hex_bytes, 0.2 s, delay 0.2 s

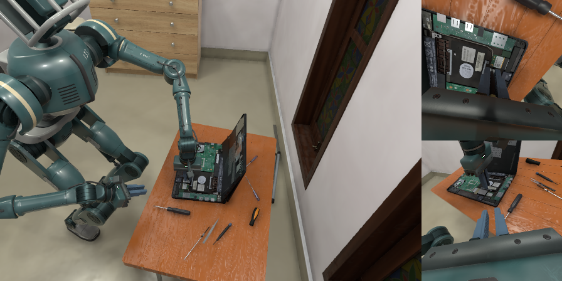R -217 936 646, 76 48 45, 51 0 -86, 14. L -48 1011 766, 1 100 0, -100 1 4, 9. Base. Camera 1069, 4 71 70, 100 -5 0

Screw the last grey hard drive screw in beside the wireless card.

800800800800800800E078017FF80A801802950FFE800800800
